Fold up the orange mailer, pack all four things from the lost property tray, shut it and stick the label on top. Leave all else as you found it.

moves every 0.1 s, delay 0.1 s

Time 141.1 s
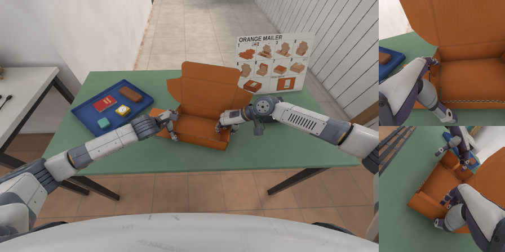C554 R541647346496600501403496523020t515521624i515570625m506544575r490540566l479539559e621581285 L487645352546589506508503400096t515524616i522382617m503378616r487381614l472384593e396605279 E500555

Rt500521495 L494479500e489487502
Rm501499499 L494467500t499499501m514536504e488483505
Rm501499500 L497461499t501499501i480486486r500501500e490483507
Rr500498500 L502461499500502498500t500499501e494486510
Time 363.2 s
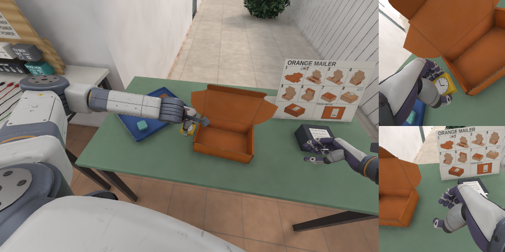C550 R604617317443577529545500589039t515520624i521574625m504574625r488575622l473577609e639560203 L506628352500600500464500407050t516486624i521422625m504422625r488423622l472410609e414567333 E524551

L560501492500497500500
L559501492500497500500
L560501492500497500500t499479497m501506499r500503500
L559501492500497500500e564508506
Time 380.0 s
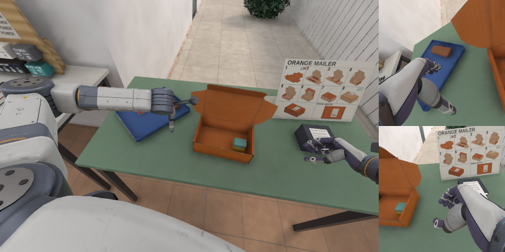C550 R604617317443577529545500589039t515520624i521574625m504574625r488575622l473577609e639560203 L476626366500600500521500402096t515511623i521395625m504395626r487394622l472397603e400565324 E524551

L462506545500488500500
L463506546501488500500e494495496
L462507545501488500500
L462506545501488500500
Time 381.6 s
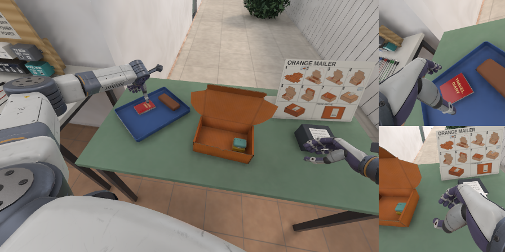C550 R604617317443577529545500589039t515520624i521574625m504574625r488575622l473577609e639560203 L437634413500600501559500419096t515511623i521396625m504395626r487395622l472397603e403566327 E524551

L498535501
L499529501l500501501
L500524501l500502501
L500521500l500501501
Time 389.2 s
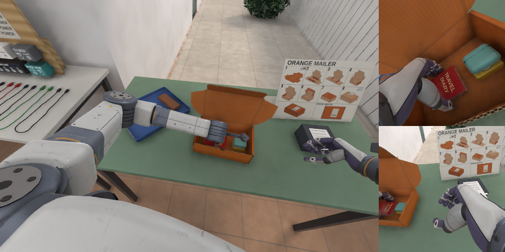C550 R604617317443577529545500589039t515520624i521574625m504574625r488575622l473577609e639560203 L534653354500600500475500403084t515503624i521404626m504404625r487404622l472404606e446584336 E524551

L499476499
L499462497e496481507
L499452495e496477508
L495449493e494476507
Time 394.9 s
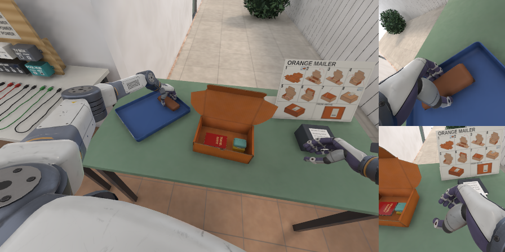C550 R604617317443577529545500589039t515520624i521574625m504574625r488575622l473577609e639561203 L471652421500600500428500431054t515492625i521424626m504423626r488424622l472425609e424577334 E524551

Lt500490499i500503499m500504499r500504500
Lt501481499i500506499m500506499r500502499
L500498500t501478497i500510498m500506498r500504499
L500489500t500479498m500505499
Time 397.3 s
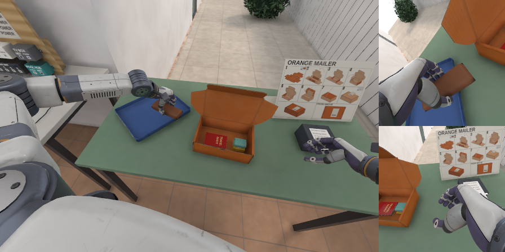C550 R604617317443577529545500589039t515520624i521574625m504574625r488575622l473577609e639560203 L475627379500600501445501417049t516491625i521426625m504426625r488427622l472427609e392559318 E524551

L520500454499491500500
L529501463499492500500e516507514
L542501475499493500500t497477497l501501500e531509527
L551501483500493500500e543512534
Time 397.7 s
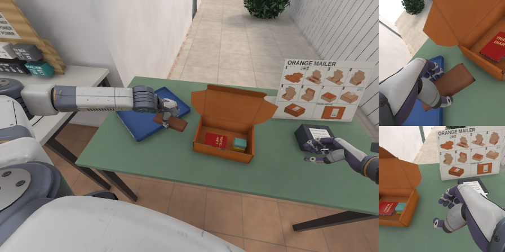C550 R605617317443577529545500589039t515520624i521574625m504574625r488575622l473577609e639560203 L484628360500600500456500410049t516491625i521426625m504426625r488427622l472427609e395561321 E524551

L558501489500493500500e554515537
L559502492500493500500e559516534
L559502493500493500500e563514530
L559501493500494500500e564512525
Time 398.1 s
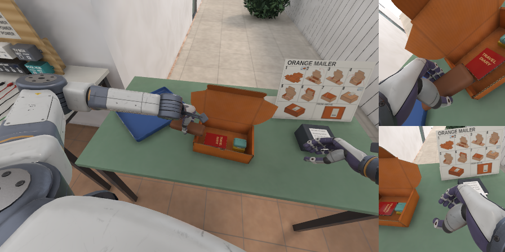C550 R604617317443577529545500589039t515520624i521574625m504574625r488575622l473577609e639560203 L505628356501600500465500406050t515491625i521426625m504426625r488427622l473427609e416567334 E524551

L560501492500494500500e566511520
L557503493500494500500e564511514
L544511496500495500500
L528521499500497500500
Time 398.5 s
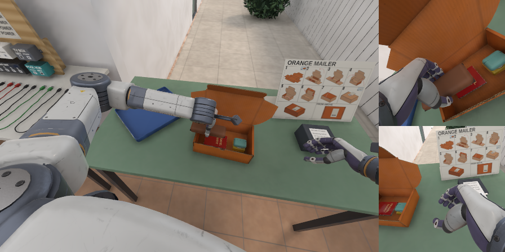C550 R604617317443577529545500589039t515520624i521574625m504574625r488575622l473577609e639561203 L527629353500600500473500404050t515491625i521426625m504426625r488427622l473427609e440572340 E524551

L512531502
L504534504
L500531504t499477497i499511498m501506498l499500500
L501524502e503510497
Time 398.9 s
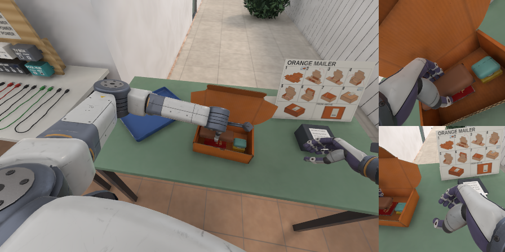C550 R604617317443577529545500589039t515520624i521574625m504574625r488575622l473577609e639560203 L533641354500600500474500403050t515491625i521426625m504426625r488427622l473427609e444578338 E524551

L501518501e503506498
L500514500
L499509500t500477497r500504499l501502500
hold
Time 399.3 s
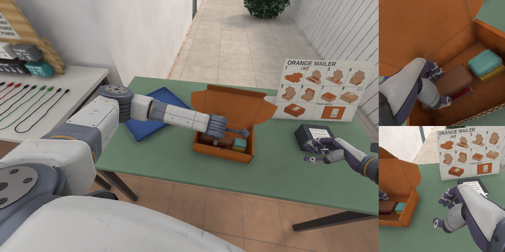C550 R604617317443577529545500589039t515520624i521574625m504574625r488575622l473577609e639561203 L533648355500600500474500403050t515491625i521426625m505426625r488427622l472427609e445581338 E524551

L500500500
hold
hold
Lt499488499i500506499m500503499r500502500l500501500
Lt499500500i500501500m500501500r500500501l500499500
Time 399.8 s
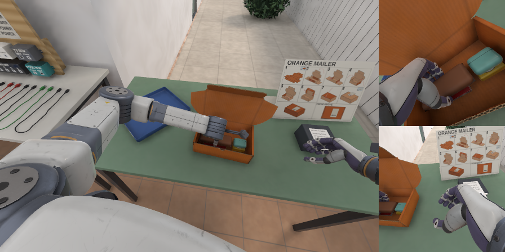C550 R604617317443577529545500589039t515520624i521574625m504574625r488575622l473577609e639561203 L533648355500600500474500403050t515491625i521426625m505426625r487427622l472428609e445581337 E524551

L500500500t500502500i500498500m500498500r500498500l500498500
Lt500503500i500495500m500495500r500496500l500495500
Lt500504500i500490500m500489500r500489499l500488500
Lt500502500m500492500l501490500
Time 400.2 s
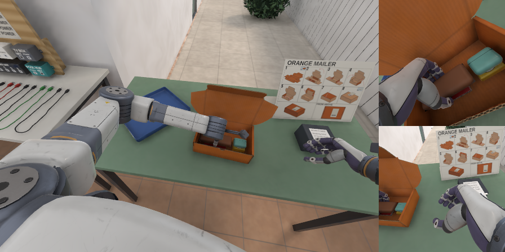C550 R604617317443577529545500589039t515520624i521574625m504574625r488575622l473577609e639561203 L533648355500600500474500403060t515495625i521420626m504420625r487421622l472421610e445581338 E524551

Lt500498500
Lt500495500i500499500l500497500
hold
hold
L500493500t500498500
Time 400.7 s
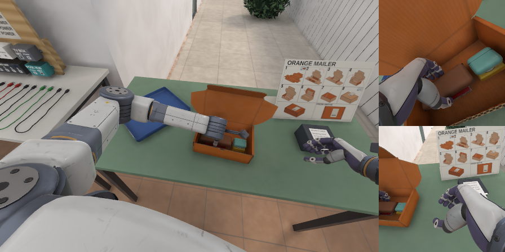C550 R604617317443577529545500589039t515520624i521574625m504574625r488575622l473577609e639561203 L533649355500600500474500403061t515492625i521415626m504416625r487415621l473413610e445581338 E524551

L500482500500499500500
L499466498
L498455494e496478507
L490452493499500498500t500497500i500501500m500501500r500501500l500501500e483475506
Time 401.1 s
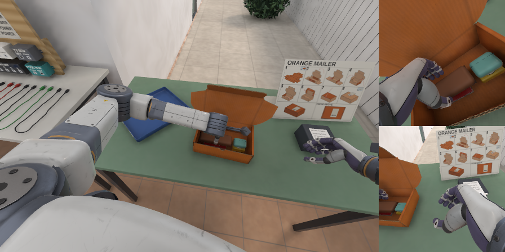C550 R604617317443577529545500589039t515520624i521574625m504574625r488575622l473577609e639561203 L532640354501600500475500403060t515491625i521416626m504416625r487415621l473413610e444576339 E524551

L477459496498500494500t500493500i500504500m500502500
L459470502497500489500t500497500i500502500m500501500r500503500l500502500
L446481507496500485500t500488499i500506500m500504500r500502500
R498498509500499501500 L438488510495501482500t500498500i500501500m500501500r500503500l500503499
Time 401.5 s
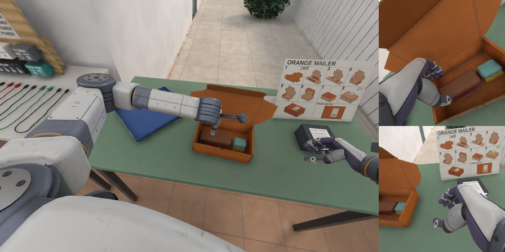C550 R604617317442577529545500589039t515520624i521574625m504574625r488575622l473577609e639560203 L522625353510599498475501403053t516486625i521418626m504417625r487417621l473415610e423570336 E524551

R498496525501496503500 L437491511495501481500t500492499i500505500m500503500e413484457
R499494540502494504500 L437491513494500481500t499503500i500501500m500503500r500503500l500503500
R499494547502494505500 L440491514494500481500
R498494547501494505500 L450491521494500481500t500503500i500501500m500503500r500503500l500503500
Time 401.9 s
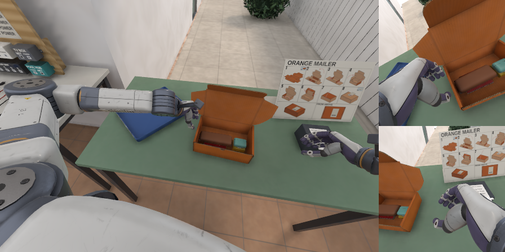C550 R604615325439574527541501591039t515520624i521574625m504574625r488575622l473577609e640562211 L503622357531595492475500403043t515480624i521422626m504421625r487420621l473418609e399565324 E524551

R498494546501493505500 L466488531494500481500t500501500
R498494545502493505500 L484486542494500480500t500498500i500502500m500501500r500503500l500502500
R499495545502494505500 L496485550495500480500t500492499i500505499m500502499
R497495544502495505500 L503486552495499481500t500498500i500502500m500501500r500503500l500502500
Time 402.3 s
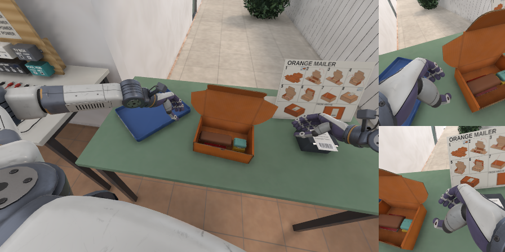C550 R603612345431569522532501595039t515520624i521574625m504574625r488575622l473577609e636570232 L489616369557581484474499403043t515482624i521424626m504423625r487423621l473422609e386560312 E524551

R494495540502495504500 L506486550495499482500t501493499i500505499m500503499
R488496532501496503500t500502500i500498500r500498500l500499500e487506534 L511488538496499485500t500500501i500501500m499500500r500502500l500502500
R480497522501498502500t500506500i500496500m500498500e491500524 L521493519498500491500t500494500i500503500m500501500
R479498512t500501500i500499500m500499500 L524497502499500496500t500503501i500499501m500501501
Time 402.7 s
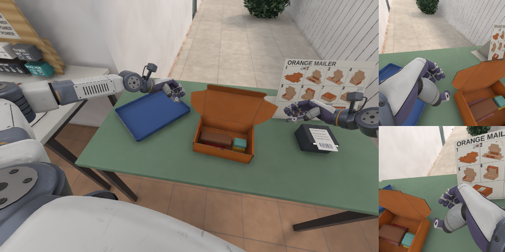C550 R599611359426565518525502597038t515521624i521573625m504574625r488574622l473577609e631573245 L492611386573566480475499403035t515477624i521428625m504425625r487426622l473424609e392564317 E524551

R486500504i500501500 L517498497
hold
hold
hold
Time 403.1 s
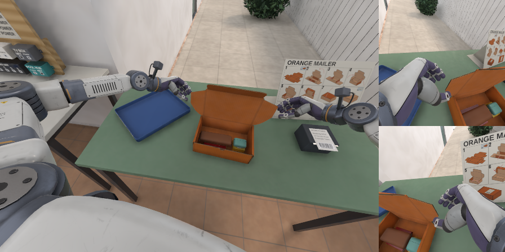C550 R594610361426564519525501597036t515521624i521573625m504573625r488573622l473576609e631573246 L498610386574564480475499403037t515479625i521427626m504426625r487426622l473424609e394564320 E524551

R489500503t500499500i500499500r500499500l500498500 L511501497t500499500i500501500m500502500r500502500l499502500
R479500506t500504500i500497500m500499500r500497500l500496500 L522500494i500502500m500501500r500503500l499504500
R471500508t500503500m500497500 L530500492t500494499i500504499m500501499l500503500
R474500508t501506499i500496499 L527500493500499500500t500499500i500502500m500501500
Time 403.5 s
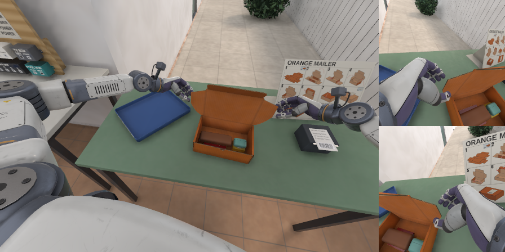C550 R589610362426564519525501597034t515523624i521571625m504572625r488571622l473573609e630572249 L503610385574564480475499403035t515478625i521429626m504428625r487429621l472427609e397564322 E524551

R481500505t500499500i500499500m499500500 L518500495t500495499i500503499m500502500
Rt500506499i500496499m500499499 Lt500501500i501500500
Rt500497501i500501500m499500500
R500500499t500503500i500499500m500498500r500494500l500494500 Lt500497500i500504500m500505500r500505500l500505500
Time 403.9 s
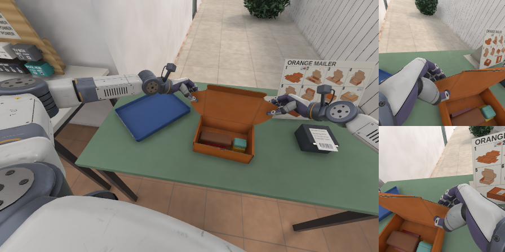C550 R583610364426564519525501597027t515527623i521567625m504570625r488570622l473572609e629572250 L509610383574564481476499403029t515475624i521431625m504430625r487429621l473427609e400564324 E524551

Rt500501501i500498501m500496501r500495500l500495500 L500500500
Rt500503500m500496500r500494500l500495500 Li500504500m500505500r500505500l500505500
Rt500503500i500495500m500495500r500494500l500496500 Lt499497500i500504500m500505500r500505500l500505500
Rt500504500i500494500m500495500r500494500l500496500 Lt499497500i500504500m500505500r500505500l500505500
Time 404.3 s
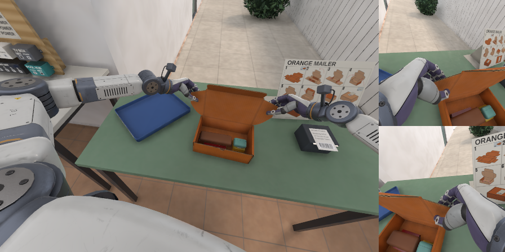C550 R583610364426564519525501597023t515528624i521566626m504566625r488564622l473567609e629572250 L509610383574564481476499403021t516472624i521436625m504435625r487435622l473433609e399564324 E524551

Ri500494500m500495500r500494500l500496500 Lt500497500i500504500m500505500r500505500l500505500
Rt500503500i500494500m500495500r500494500l500496500 Lt500497500i500504500m500505500r500505500l500505500
Rt500504500i500494500m500495500r500494500l500496500 Lt500497500i500504500m500505500r500505500l500505500
Ri500494500m500495500r500494499l500496500 Lt500496500i500505500m500505500r500505500l500505500
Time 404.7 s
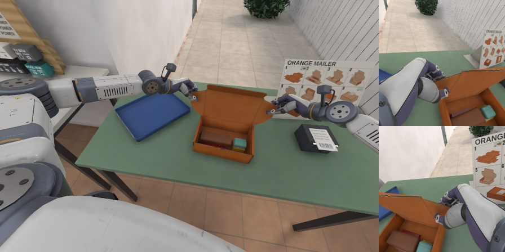C550 R583610364426564519525501597012t515532624i521558626m504560625r488556622l473561609e629572250 L509610383574564481476499403012t515468624i521441625m504442625r487441622l473440609e399564324 E524551

Rt500504500i500494500m500495500l500496500 Lt500496500i500505500m500505500r500505500l500505500
Rt499504500i500495499m500495500l500496500 Lt500496500i500505500m500505500r500505500l500505500
Rt499504500i500497499m500495500l500496500 Lt500496500i500505500m500504500
Rt500503499i500497499m500499499l500492500 Lt500496500m500501500
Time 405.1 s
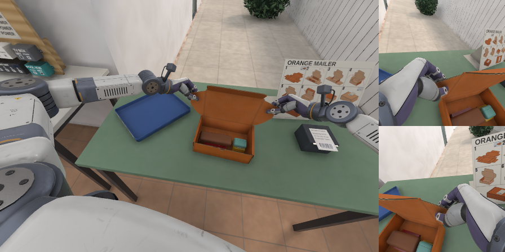C550 R583610364426564519525501597002t515536625i521552626m504554626r488552622l473556609e629572250 L509610383574564481476499403002t515464624i521447626m504448626r487447622l472446609e399564324 E524551

Rt501511496i499493497m500498498 Lt501493497i500503498m500502498r500505500l500504500
Rt502519492i499488495m501497497r500498499 Lt502484494i499507496m500504497
Rt503521491i499487495m501496498r500497499 Lt502478491i499510495m500506497r501504498
Rm500496498 Lr501505497
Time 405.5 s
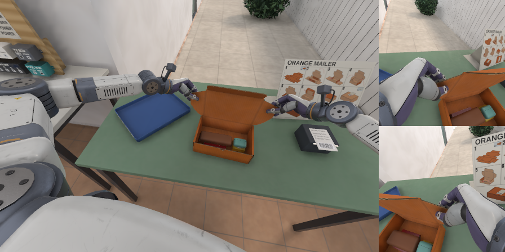C550 R583610364426564519525501597000t515538624i521551625m504552624r487552621l473549609e629572250 L509610383574564481475499403000t515463624i521449625m504448625r487450623l472450610e399564324 E524551

Rt502519492i498486494r501496498 Li499510496l500501500
Lm501506497r501504498
hold
hold
R499501497500505499500 L499501497500495500500
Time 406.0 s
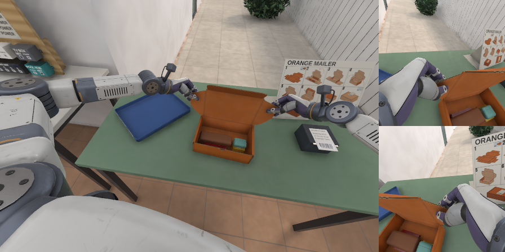C550 R583610364426564519525501597000t516538624i521551626m504552624r488551621l473549609e629572250 L509610383574564481475499403000t515462624i521449625m505449625r487450622l472451609e399564324 E524551

R498502495500511499500 L499503493500490500500
R497502492500514499500 L498503491500486500500
R497503491500514500500 L499504491500486500500
R496504491500512501500 L499504492501486500500
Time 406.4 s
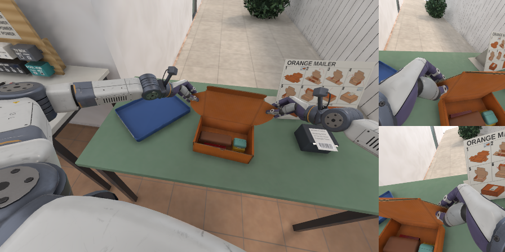C550 R583611362430565531540500592000t515538624i521550625m504552624r488552621l473549609e632565248 L509610381576564492490500400000t515462624i521449625m505449625r487449622l472451609e398568322 E524551

R495505492500513501500 L500505492501486500500
R493506489501515500500 L500506488502484499500
R491507485503519499500 L500508483502482499500
R490508482505520499500 L500509479503480498500
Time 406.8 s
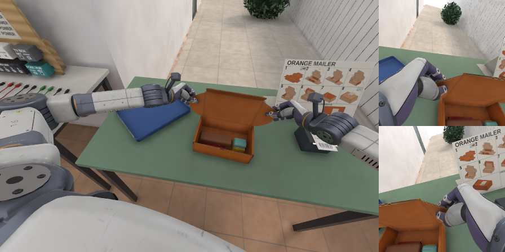C550 R581611358438564545557498582000t515538624i521550625m504552624r488552621l473549609e632573242 L508611377577563510510504401000t515462624i520450625m505449625r487448622l472451609e396575319 E524551

R490509483505521500500e491541485 L500509479504479498500i500508496r501507497
R489508486504521501500e488535493 L502509481503479497500
R488507489502522501500e486531502 L505508484501479497500
R487507491501522502500e483529509 L507506487500479498500
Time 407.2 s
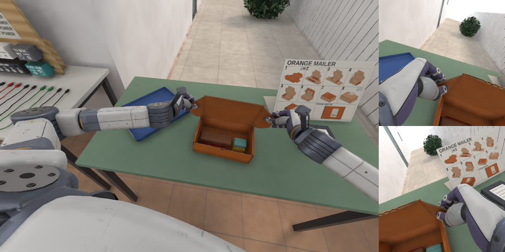C550 R578612353453560564577493563000t515538624i521550625m504552624r488553622l473549609e629587238 L508612371573559534537508407000t515462624i522449624m505448625r487448623l472451609e401585318 E524551

R486506493500521502500 L509506488499479499500
R486505496500521502500 L510505490498479499500e539528510
R485504498499521502500 L512504491498479498500e543527509
R484504500499521502500 L513504493498479498500e547525508
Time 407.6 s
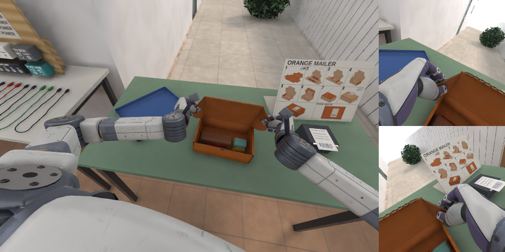C550 R575613351472558576592494539000t516539623i521552626m504552624r488551621l473549609e621596244 L510613368562558553561506421000t516461624i522448625m505449625r487450622l472451609e414595321 E524551

R484504501499520502500 L514504493498480499500
R483504502499520502500r500499500 L515504494498480499500e551527501
R484505501499520502500 L515504493499480499500i498512496e551531494
R484510495502515501500 L510510488502485498500e537532485
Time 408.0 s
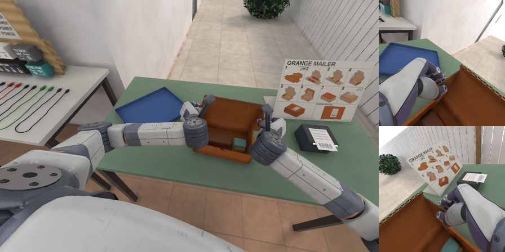C550 R571613351492557582599496513000t517539623i521553626m504551624r488549620l473549609e610603255 L513613366547557567580504440000t517461624i522446625m505449625r488453621l472451609e431605321 E524551

R486517487506509500500e480522497 L505517481505491497500t499481492i498514495e519531477
R488523481509503498500e486527480 L500523477509497497500e502529471
R490527480510500497500e488529470 L498527477510500497500e493526468
R492530482510498497500e489528466 L497530480511502498500i499516493r501500500e489524467
